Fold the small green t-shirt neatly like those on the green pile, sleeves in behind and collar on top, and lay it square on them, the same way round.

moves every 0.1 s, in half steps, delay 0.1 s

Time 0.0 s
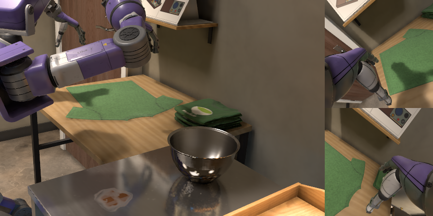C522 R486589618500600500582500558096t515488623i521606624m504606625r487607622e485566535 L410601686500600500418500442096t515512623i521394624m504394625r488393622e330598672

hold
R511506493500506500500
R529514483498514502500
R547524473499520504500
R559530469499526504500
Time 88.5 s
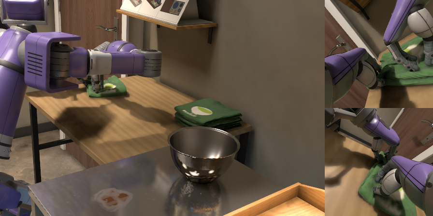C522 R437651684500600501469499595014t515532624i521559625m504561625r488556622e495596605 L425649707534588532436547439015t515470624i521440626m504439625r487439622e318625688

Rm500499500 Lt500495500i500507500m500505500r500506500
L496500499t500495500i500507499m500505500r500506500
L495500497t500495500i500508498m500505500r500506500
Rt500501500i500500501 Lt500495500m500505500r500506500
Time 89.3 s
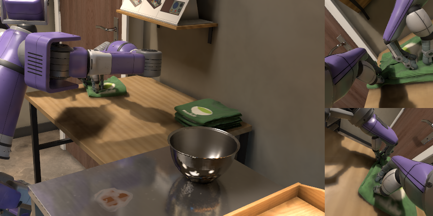C522 R437651684500600500469500595012t515533624i521559626m504561625r488555622e495596605 L424649707534588532436547439001t515465626i521449626m504449627r487453622e317625688

Ri500499500 Lt502480493i499512495m501506497
Rm500499500 Lt502479493i498512495
Ri500499500
Rt500501500m500499500
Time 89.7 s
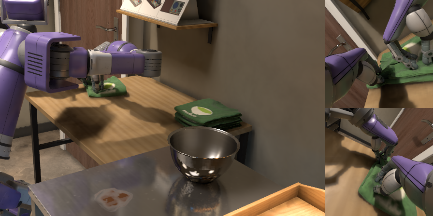C522 R437651684500600500469500595011t515533624i521558626m504560625r488553622e495596605 L424649707534588532436547439000t515463625i521449626m504449626r487453622e317625688

Rm500499500
Ri500499500r500499500 L497498507
Rm500499500 L496498511
Rt500501500m500499500 L495496513498500502500
Ri500499500r500499500 L495496513
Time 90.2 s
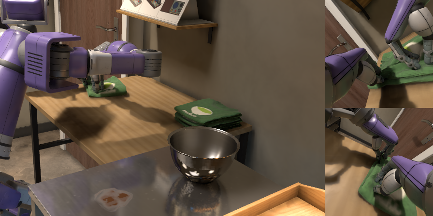C522 R437651684500600500469500595009t515534624i521557626m504559625r488553622e495596605 L424649708534588532436547439000t514463625i520448626m504449626r487453622e316625688

Rm500499500 L495496513498500502500
Rt500501500i500498500 L497498513
Rt500502500m500498500r500499500 L497498513498500502500
L495498513
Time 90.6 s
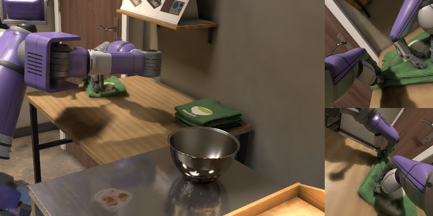C522 R437651684500600500469500595008t515534625i521557626m504558625r488552622e495596605 L423648710533589531435545439000t514463625i520448626m504449626r487453622e316623688

Rr500499500 L496498509498500500500
Rt500502499i500498499m500498499r500499500 L498498502
hold
Rm500499500r500499500
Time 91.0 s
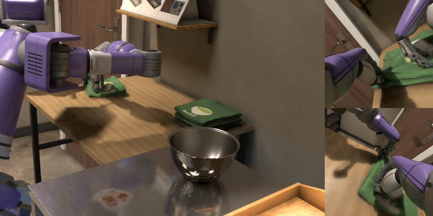C522 R437651684500600501469499595006t515536625i521556626m504557625r488551622e495596605 L422648712532590530434543438000t514463625i520448626m504449626r487453622e315622689

hold
R502496498t500497501i500504501m500503501r500505500
R502494498t500492501i500510501m500509500r500512500
R502496498t500489500i500513500m500512500r500515500
Rt500491500r500510499
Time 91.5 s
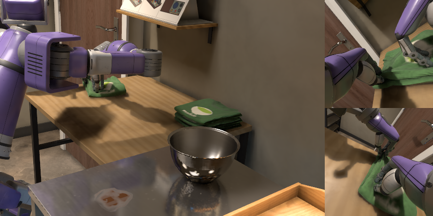C522 R437650684500600500469500595009t515535624i521558626m504559626r488555622e495596604 L422648712532590530434544438000t514463625i520448626m504449626r487453622e315622689

Rr500509500
Rr500505500
hold
Rt500499500
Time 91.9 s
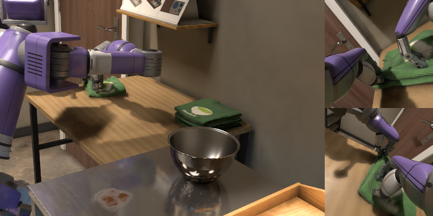C522 R438650683500600500469500595027t515526624i521568625m504568625r488568622e496596604 L422648712532590530434544438000t514463625i520448626m504449626r487453622e315622689

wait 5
R500502500
R500506500
hold
hold
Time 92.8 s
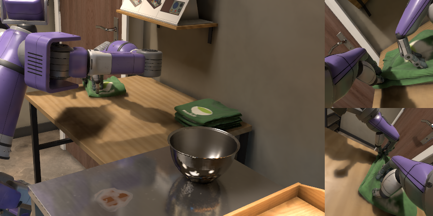C522 R438651683500600500469500595027t515526624i521568625m504568625r488569622e496596604 L422648712532590530434544438000t514463625i520448626m504449626r487453622e315622689

L498500502500502500500
L497502507500504502500
L494502510498506502500
L494502510498506500500
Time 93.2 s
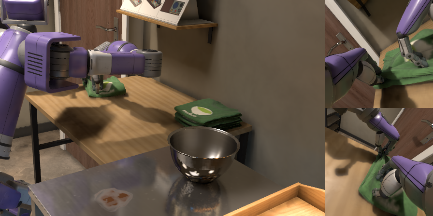C522 R438651683500600500469500595027t515526624i521568625m504568625r488569622e496596604 L422648713532590529433543440000t514463625i520448626m504449626r487453622e314621689

L494502511498506502500
Rt500499500 L494502511498506502500
L494502510498506502500
L493502508498504500500
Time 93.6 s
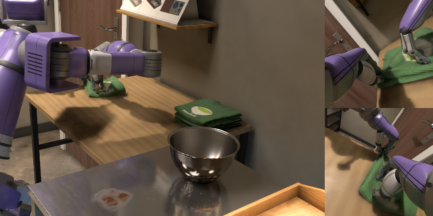C522 R438651684500600501469499595028t515526624i521568625m504569625r488569622e496596604 L421648715532591526430541442000t514463625i520448626m504449626r487453622e312619689

Rt499499500m499500500 L497500505498502500500
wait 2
Rt500498501
Lt502481494i500513495
L498500500495502507500t502488496i501506498m500500498r500494500
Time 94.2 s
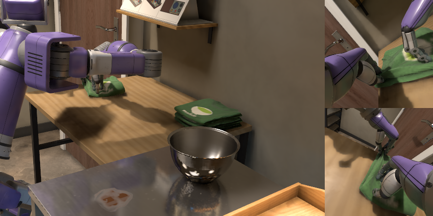C522 R438651683500600501469499595028t515526624i521568625m503569625r488569622e495596604 L420649715532591525429540443000t514463625i520448626m504449626r487453622e311617689

L498500498490504512500t501502498i501490501m500489499r499482502
Rm501500500 L497500497489504515500t500511499i500484500m500488498r499482500
L497500497489502515500t500514500i500483500m500485500r501488499
L497500497489502517500t500512500i500488498m500489500r501492498e518482515
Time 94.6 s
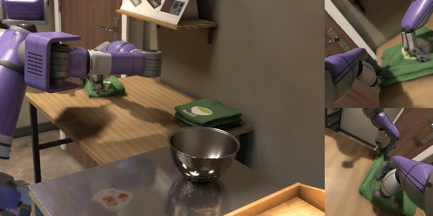C522 R438651683500600500469500595028t515525625i521568625m503568625r488569622e496596604 L419649715526595520425532443009t515465624i521442626m504441625r486439623e313615690

Rt500499500 L499500496489502517500t500505500i500495499r501494499
L500498498489502515500t500501500
L498498498489502515500
Rt501498499 L497500497489502515500
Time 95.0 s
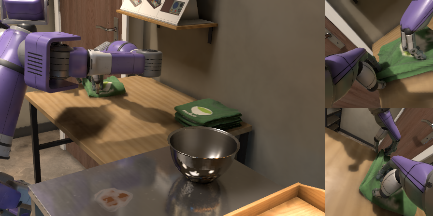C522 R438651683500600500469500595028t515525625i521568625m504568625r488569622e495596604 L419649714515598512421519441031t515476624i521430625m504431625r487431621e317612693

L497500497487502515500
L499500496487502515500
Rt500499500 L498500498489502515500
Rt500503500i500498500m500499500r500495500 L497504495494502510500
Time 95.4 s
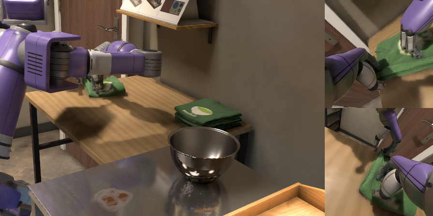C522 R438651683500600500469500595029t515525624i521568625m504568625r488569622e495596604 L418649713504600503419505442031t515476625i521430625m504430625r488430621e321611695

Rt500510498i500494499m500497499r500494500 L494508493
Rt501517496i499491498m500495499 L492508493
Rt501514497r500497500 L493508495
Rt500505499i500497499r500498500 L495506495
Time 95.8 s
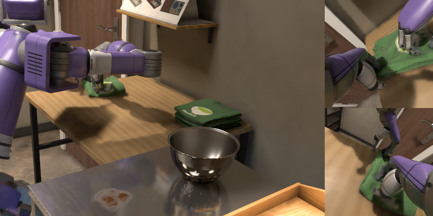C522 R438651683500600500469500595017t516533622i521563624m504566625r488564622e495596604 L416650712500600500418500442031t515476625i521430625m504430625r488430621e321611696

Rt500497501r500497500
Rt499494502i501502501r500497500
R500498500t499494502
R500486500t499495502i500502501m500500501r500498500 L500498500500502500500
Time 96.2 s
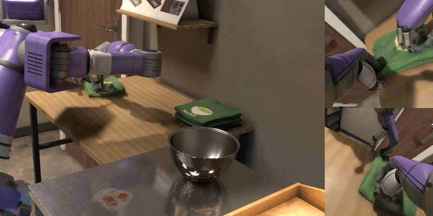C522 R438651683500600500469500595010t516537622i521560624m504563624r488561622e495596604 L416651711500600500418500442031t515476625i521430625m504430625r488430621e321611695

R500474502 L500492500
R501468504t500497501i500501501 L498484500500502500500
R501468506t500495501i500505501m500503500r500508500 L498478498500504500500
R504472507500500498500t500494501i500506501m500505500r500510500 L498474498500504500500
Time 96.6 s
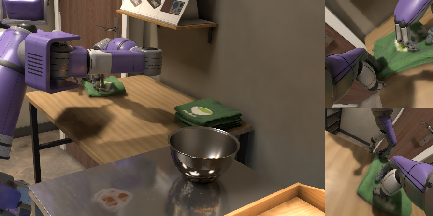C522 R438646684500600501469499595016t515532624i521562625m504563625r488559622e496594604 L416649711500600500418500443031t515476625i521430625m504430625r488430621e320610695

R505472513502498498500 L498470498500504500500
R507472521503498495500t500497500 L498470498500512500500
R510474526503498495500 L496470499500520500500
R516476533 L492468500500522500500
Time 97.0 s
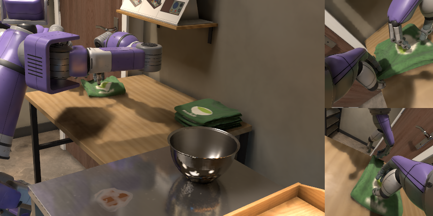C522 R439640687502600502468499595027t515526624i521568626m504568625r488569622e495591606 L415643710500600500415500448031t515476625i521430625m504430625r488430621e320608696

R519476539503498497500 L490466500500522500500
R520478545503498495500e488484521 L487464499500524500500
R524478552503498495500e483484526 L485460499500524500500e488476501
R525480558503498495500e480488531 L483456498500524500500e485474499
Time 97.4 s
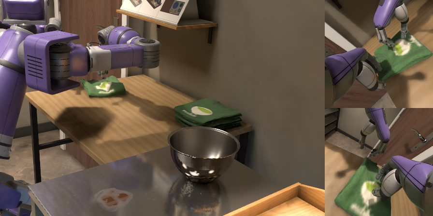C522 R443635695504600503466498594028t515526624i521568626m504568625r488569622e493588610 L413636710500600500407500463031t515476625i521430625m504430625r488430621e318605696

R525482556e481492527 L485458497498522500500
R516490535502500498500 L491474498
R507496515 L498490500500504500500
hold
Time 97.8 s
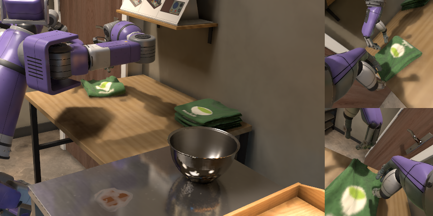C522 R447632705507600504465498594028t515526624i521568626m504568625r488569622e489586615 L410628710500600500403500477031t515476625i521430625m504430625r488430621e316600696

R500500498502500500500 L500500500
hold
hold
R493506508 L493500495500504500500
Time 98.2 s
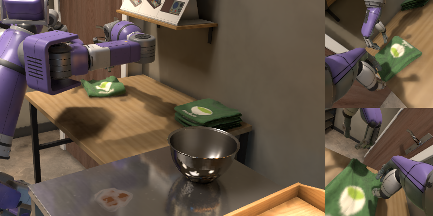C522 R448631706507600505465498594028t515526624i521568626m504568625r488569622e489586615 L410628710500600500403500477031t515476625i521430625m504430625r488430621e316600696

R489512515498500502500 L485498489500506500500
R484518518497500503500 L478496484500508500500
R482520520497500503500 L473496481498510500500
R479522523499500504500 L473496479498512500500
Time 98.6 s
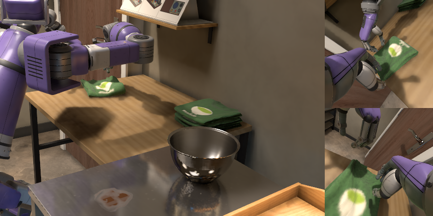C522 R445634708506600504465498594028t515526624i521568626m504568625r488569622e487588618 L407627708500600501402500481031t515476625i521430625m504430625r488430621e313600695

R477522526499500504500 L470496478500512500500
R477524526497500505500 L470496478500512500500
R477522526 L470496478500512500500
R477522526498500502500 L470496478500512500500
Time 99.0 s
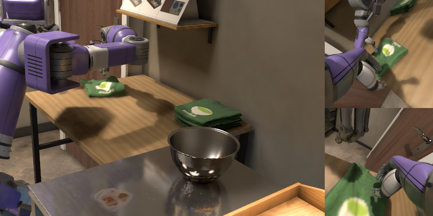C522 R441638713503600502465499594028t515526624i521568626m504568625r488569622e482591624 L401626703500600500401500490031t515476625i521430625m504430625r488430621e307598692

R479520523498500502500 L473496479498512500500
R484518520498500502500 L478496484498510500500
R487514515498500502500 L483496487500508500500
R492508508 L490498492
